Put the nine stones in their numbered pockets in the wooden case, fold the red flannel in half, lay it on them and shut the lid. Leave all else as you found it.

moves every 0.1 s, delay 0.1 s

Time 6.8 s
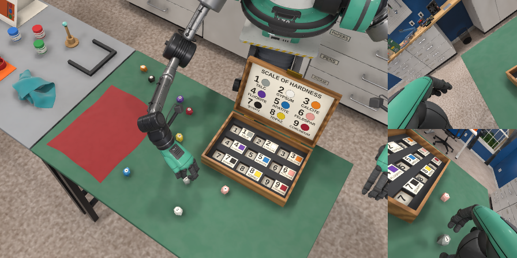C557 R485766384501600500579500439046t515517625i524577625m507577625r490540566l479539560e481724477 L615724359500600500549500587096t515512623i521394624m504394625r487393622l472396602e670715440

hold
hold
hold
R504509494500499501500t500505500i500495500m500495500
R508518489
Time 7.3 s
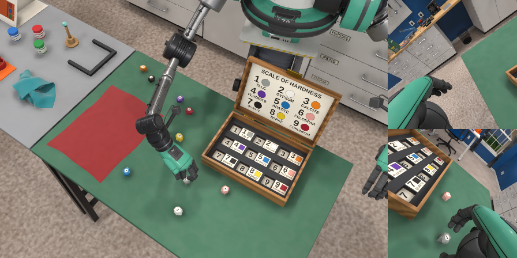C557 R485767384500600500580500440046t515517625i524577625m507577625r490540566l479539560e481724476 L615724359500600500549500587096t515512623i521394624m504394625r487393622l472396602e670715440

R509522490t500502500i500499500m500499500
R505519494t500509498i500496499m500496499r500500499l500500499
R502513498t500501500i500499500m500499500r499500500l501500500
R500508500t500505499i500497499m500497499r500500499l500500499
Rt500497501i500500501m500501501r500500501l500500501
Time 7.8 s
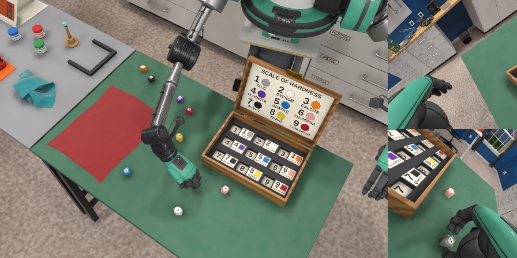C557 R487776380500600500581500441032t515525624i524571625m507571625r490540566l479539559e485723472 L615724359500600500549500587096t515512623i521394624m504394625r487393622l472396602e670715440

R500501500
hold
hold
hold
Rt500506500i500493500m500494500
hold
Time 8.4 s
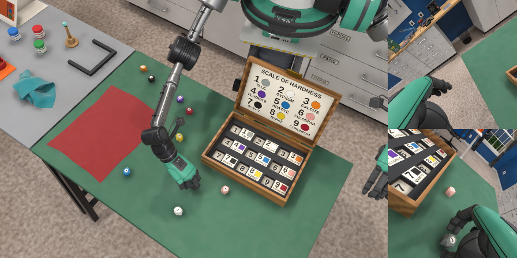C557 R487777380500600500581500441034t515522625i524571626m507572626r490540566l478539560e485723472 L615724359500600500549500587096t515512623i521394624m504394625r487393622l472396602e670715440

Rt500506500i500493500m500494500
Rt500505500i500493500m500494500
Rt500505500i500493500m500494500
Rt500500499i500498499m500494499
Rt500507498i499495498m500497498r500500499l500500499
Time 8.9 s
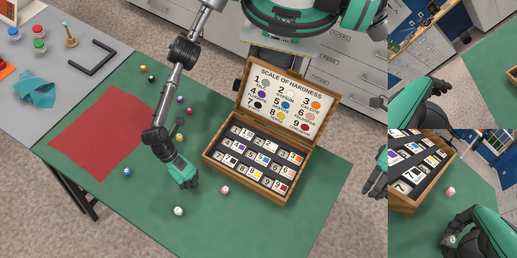C557 R487777380500600500581500441020t515528625i524562627m507563626r490540566l478539560e485723472 L615724359500600500549500587096t515512623i521394624m504394625r487393622l472396602e670715440

Rt501513496i499493497m499496497r500500497l501500497
Rt501516496i499493498m499496498
Rr500500497l501501497
R501494501500499500500t502514496i498492498m500495498r500500497l501500497
R503485504500498500500r500500497l500500498
